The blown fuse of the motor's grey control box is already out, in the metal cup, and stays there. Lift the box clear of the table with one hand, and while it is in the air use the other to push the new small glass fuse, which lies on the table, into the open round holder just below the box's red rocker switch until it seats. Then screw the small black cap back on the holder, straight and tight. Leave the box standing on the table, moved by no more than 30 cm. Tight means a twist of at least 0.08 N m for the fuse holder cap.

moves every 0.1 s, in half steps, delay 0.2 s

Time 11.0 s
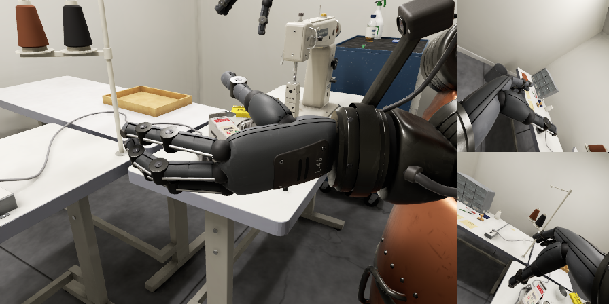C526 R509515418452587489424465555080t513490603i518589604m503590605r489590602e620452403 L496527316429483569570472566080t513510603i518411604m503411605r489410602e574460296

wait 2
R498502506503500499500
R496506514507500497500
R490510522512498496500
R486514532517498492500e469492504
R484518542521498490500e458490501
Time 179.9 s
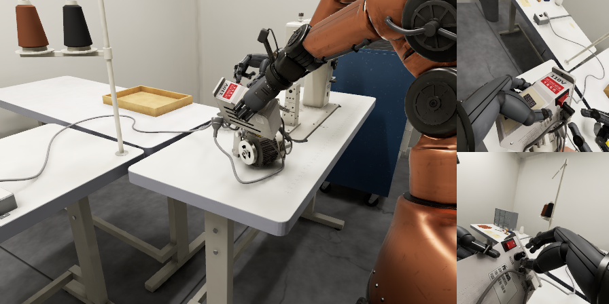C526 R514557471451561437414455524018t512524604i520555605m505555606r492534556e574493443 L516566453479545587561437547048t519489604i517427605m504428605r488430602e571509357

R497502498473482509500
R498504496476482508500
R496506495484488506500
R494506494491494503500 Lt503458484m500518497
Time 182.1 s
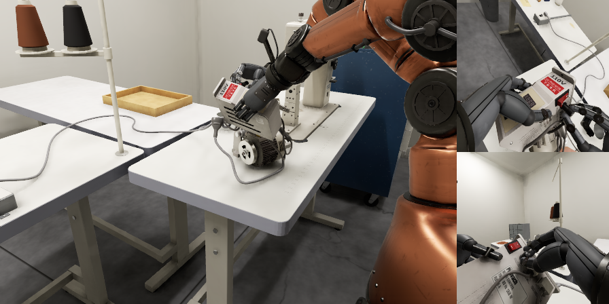C526 R511560469459541419414454521009t512524605i521545606m505547605r492534556e570505450 L516566453479545587561437547048t518489604i516427605m503428606r488430602e571509357

Rt501512497i498496498m500494498
Rt501513496i498495498m500493497
Rt501514496i499494498m500492497r500500498
Rm499491496r500500498
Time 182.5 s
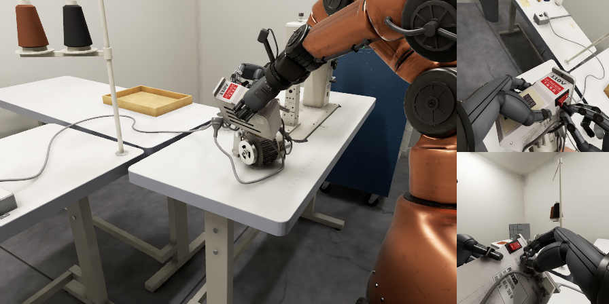C526 R511560469459541419414454521006t513527604i520545605m505545605r492534553e570505450 L516566453479545587561437547048t518489604i516427605m503428606r488430602e571509357

Rr500500498
Rr500500498
hold
Rr500501498
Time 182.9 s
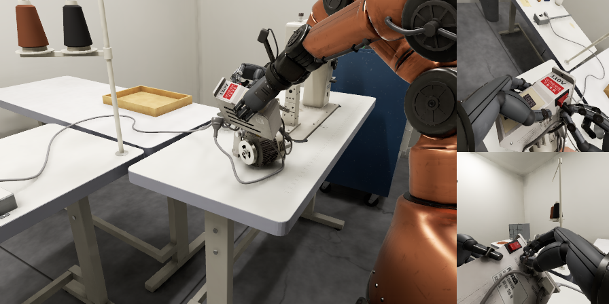C526 R511560469459541419414454521006t513527605i520545605m506545606r492534551e570505450 L516566453479545587561437547048t518489604i516427605m503428606r488430602e571509357

hold
hold
Ri498495498m499491495r500501498
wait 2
R503498499493510493500
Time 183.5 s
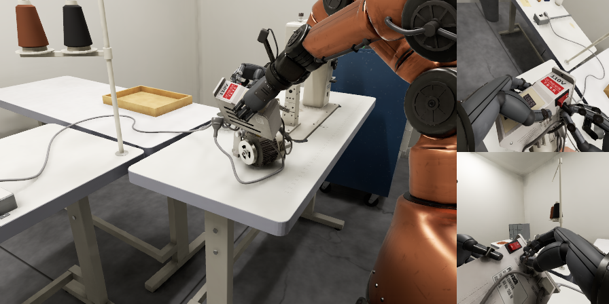C526 R511560469459541419414454521006t513527605i520545605m505545606r492535548e570505450 L516566453479545587561437547048t518489604i516427605m503428606r488430602e571509357

R503500499485520483500
R504500498481524478500
R504500498483522479500
R503500499489514488500
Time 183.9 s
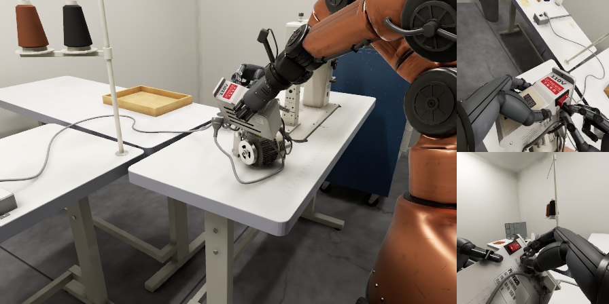C526 R511560469455539419413461530006t512527605i520545605m505545606r492535547e571503449 L516566453479545587561437548048t518489604i516427605m503428606r488430602e571510357

Li500530494r502508499
hold
Rt504516495i499495498m499489494r500501500
Rt504518494i499494498
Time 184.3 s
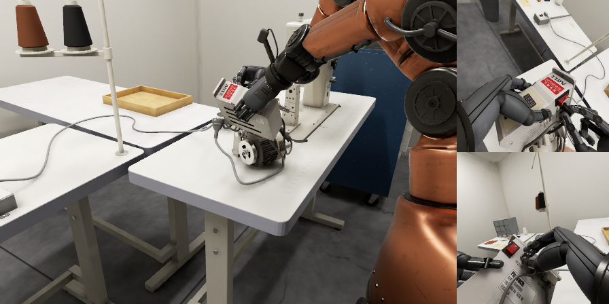C526 R512560469450536421413472542005t510527604i519545605m505546606r492535547e572499447 L516566453479545587561437548048t518489604i516427605m503428606r488430602e571510357

Rt504519493i498493497m500488493
Rt503513496i499495498m502492496
R501498498496506495500t503513495i498493497
R504498498490516486500t502512496
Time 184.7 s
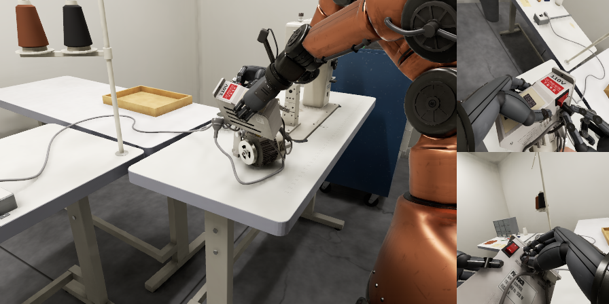C526 R512561469450537421413472542004t511528604i520546605m504544605r492536547e572499447 L516566453479545587561437548048t519489604i516427605m503428606r489430602e571510357

R505496496488516485500
R503496495493508493500t502513496
R501498498t502515495m498490495
Rt503517494i498491496m498489494
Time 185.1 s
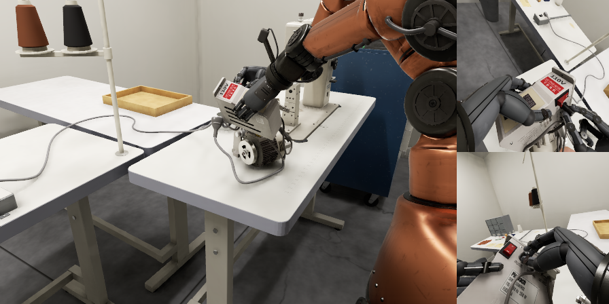C526 R512561469447536424416481550005t512527604i520546605m507545606r492536547e572496445 L516566452479545587561437547048t518489604i516427605m503428606r489430602e571509357

Rt503518494i498490496
Rt503519493m497488493
hold
R502498497498502499500
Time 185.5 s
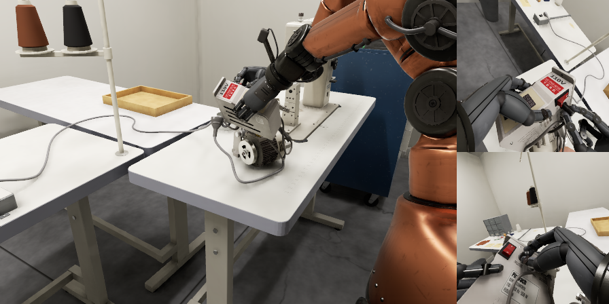C526 R512561469446536424416482551005t512527604i520546605m508545606r492536547e572495444 L516566453479545587561437547048t518489604i516427605m503428606r489430602e571509357

R504498498494508494500
R504498498489514488500
R502498497490512489500
hold
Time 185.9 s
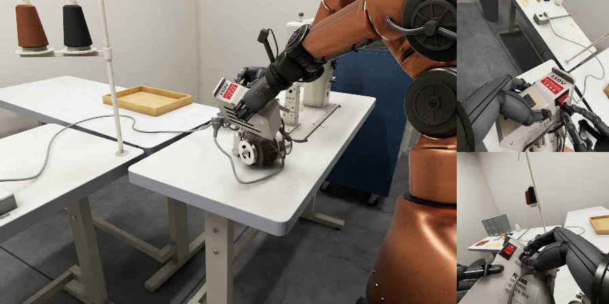C526 R512561469444536425418487555005t511528604i520546605m507545606r492536547e573493443 L516566453479545587561437547048t518489604i516427605m503428606r489430602e571509357

R501498498t506518493i498491496m497487492
hold
hold
hold
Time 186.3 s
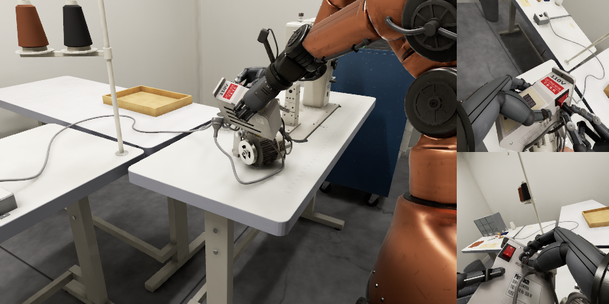C526 R512561469443535426419492559005t511528604i520545605m507545606r492536547e573492442 L516566453479545587561437547048t518489604i516427605m503428606r489430602e571509357

R502498497494508494500
R504498498489514488500
R502496497492510490500
Rt507518494m496486491
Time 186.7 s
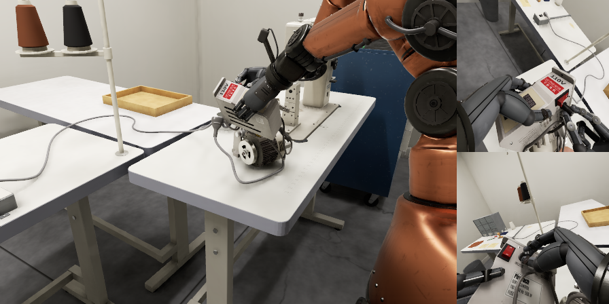C526 R512561469442535427421494561005t511527604i520545605m508545606r492536547e574492442 L516566453479545587561437547048t518489604i516427605m503428606r489430602e571509357

R503498499
hold
hold
hold
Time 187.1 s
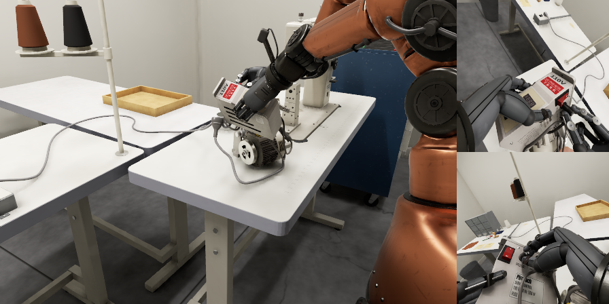C526 R512561469440535428423500564004t511528604i520545605m506544605r492536547e574490440 L516566453479545587561437547048t518489604i516427605m503428606r489430602e571509357

R502498497494508494500t509519493m498487492
R502498497489514488500
R502496497491510492500
hold
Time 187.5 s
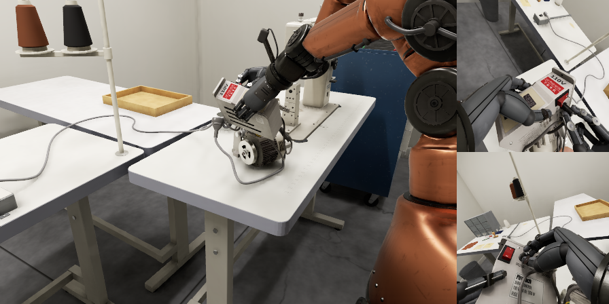C526 R512561469438535430426504567004t511528604i520545605m506545605r492536547e575488439 L516566453479545587561437547048t518489604i516427605m503428606r489430602e571509357

hold
hold
R502498497494506494500t510518494m497486491
R502498497490512489500
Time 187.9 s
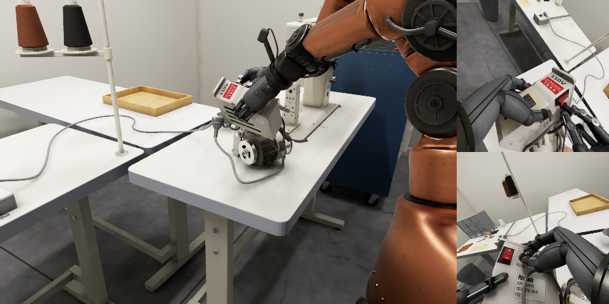C526 R512561469437535431428507569004t511528604i520545605m507545605r492536547e575488438 L516566453479545587561437547048t518489604i516427605m503428606r489430602e571509357

R502496497494510491500
Ri497490495m499490494
Ri496487494m500499500
hold
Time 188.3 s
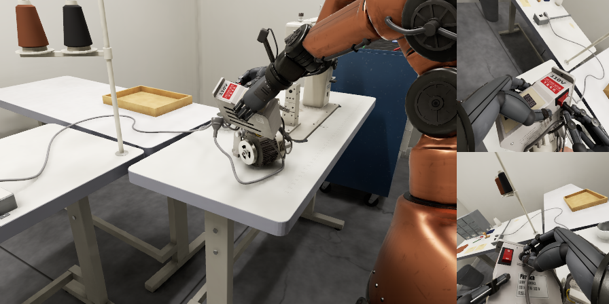C526 R512561469435536433432514572000t512529604i521547606m505536600r492536547e576486436 L516566453479545587561437547048t519489604i516427605m503428606r489430602e571509357

Rt510517493m500501501
R501498498
Rt509516494i498487495m500498499
hold
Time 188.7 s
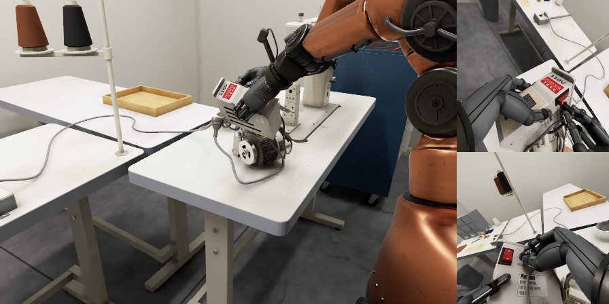C526 R512561469435536433433514573000t511529604i519548605m505537601r492536547e576486436 L516566453479545587561437547048t519489604i516427605m503428606r489430602e571510357

hold
hold
R501498498496506495500
R501498498491512492500
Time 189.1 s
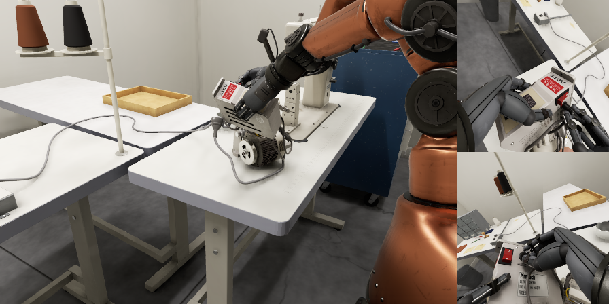C526 R512561469435536433433514573000t512530604i521548606m505537601r492536547e576486436 L516566453479545587561437547048t520489604i516427605m503428606r489431602e571510357

R502496497493510493500
hold
hold
hold
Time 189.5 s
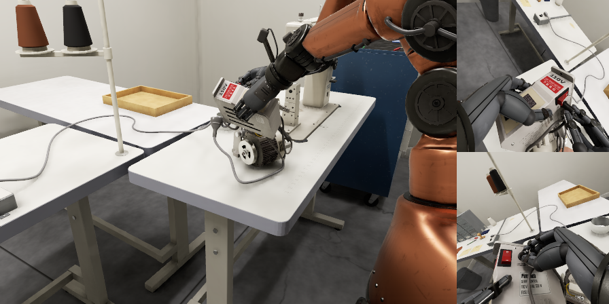C526 R512561469433536435438520576000t513530604i520548606m505537601r492536547e577484434 L516566453479545587561437547048t520489604i516427605m503428606r489431602e571509357

R501496498494506494500
R502496497490512489500
Lt501458484m501518496r500507500
R501498498
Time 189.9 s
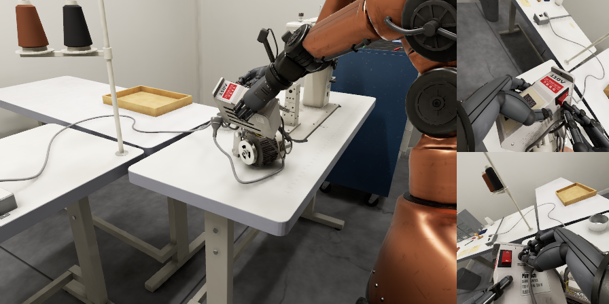C526 R512561469432537437442525577000t512530604i520548606m505537601r492536547e577482433 L516566453479545587561437547048t520489604i516427605m503428606r489431602e571509357

hold
hold
hold
Rt508515495i497486494
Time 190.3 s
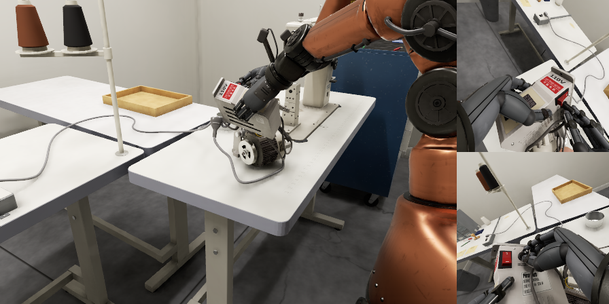C526 R512561469432537437443526578000t512530604i520547606m505537601r492536547e577482432 L516566453479545587561437547048t519489604i515427605m503428606r488431602e571509357

R501498498497504498500
R501498498491510492500
R502496497492512490500
hold
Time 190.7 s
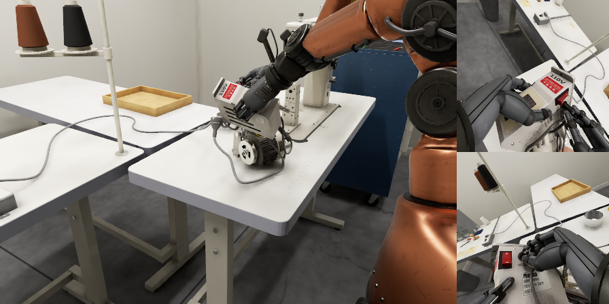C526 R512561469431537438446530579000t512530604i522547606m505537601r492536547e578481431 L516566453479545587561437548048t519489604i515427605m503428606r488431602e571510357

R501498498498502499500
hold
hold
hold
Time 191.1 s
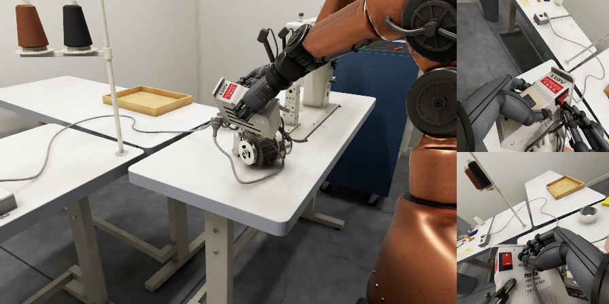C526 R512561469430538440449532580000t511530604i522547606m505537602r492536547e578481430 L516566453479545587561437548048t519489604i515427605m503428606r488431602e571510357

R501496498504494505500t508512496i496489496
R500496500510488511500t503505499i498496499m500499500
R500498500510486514500t500499500i500501500m500501500 Lt501458484
R500498500510486514500t500497500i501503499m501504500
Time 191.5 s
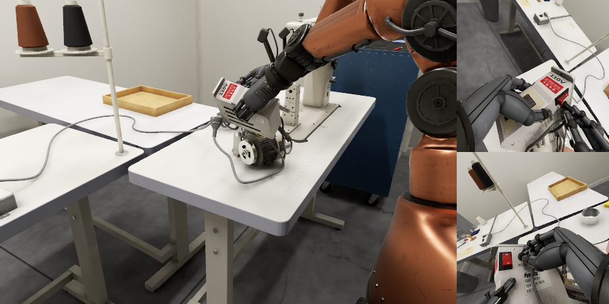C526 R512561469431538438444528578000t512530604i521547606m505536601r492536547e578482432 L516566453479545587561437547048t519489604i515427605m503428606r488431602e571509357

R502496501510488511500t500495500i501504499m501506500
R505492503508490510500t501494500i500506499m502515502r500499503
R507488507507492507500t502495500i498504500m501515503r500498505
R509488508504494505500t501499500m500516504r500498506
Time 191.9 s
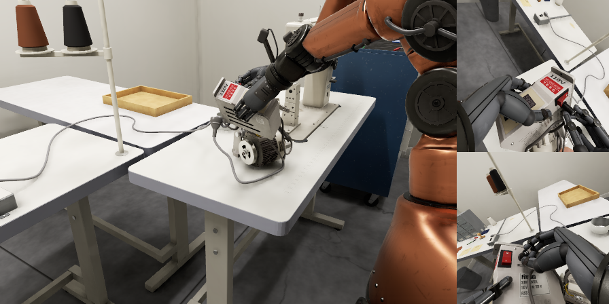C526 R513560470434536434435517574009t511525604i522551605m506542601r492536547e576484435 L516566453479545587561437547048t518489604i515427605m503428606r488430602e571509357

R512484510502494504500t501502500m498507502r500499505
R516482513502496504500t500503500i499499500m498501501r500499504
R515482514m499497500
R513482513
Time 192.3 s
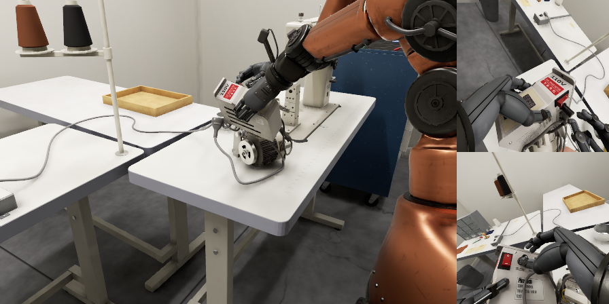C526 R515557472436536432432513572018t513524604i520554605m505556605r492534554e577485436 L516566453479545587561437547048t516489604i515427605m503428606r488430602e571509357

R511484509
R508488505
hold
hold
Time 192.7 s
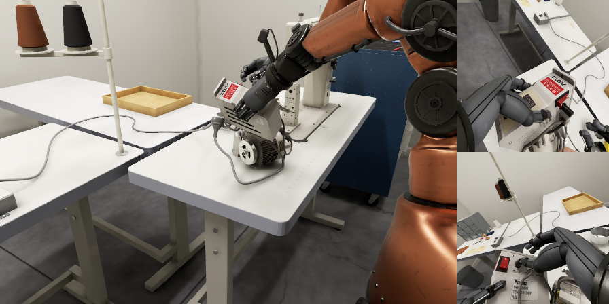C526 R517555475436535432432513572015t512525604i520553605m505553605r492533555e578485436 L516566453479545587561437547048t516489604i515427605m503428606r488430602e571509357

R501498498
hold
R503496499
R505490503
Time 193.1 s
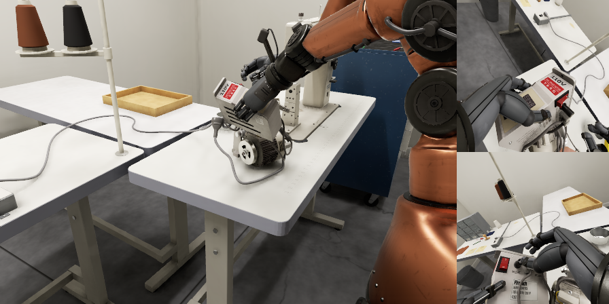C526 R517554475435535432432513572015t512525604i520553605m505553605r492533555e578485436 L516566453479545587561437547048t516489604i515427605m503428606r488430602e571509357

R510482507 Lt505458484
R517472514
R522460521 L501494498502502501500
R526448529 L500492500498506503500
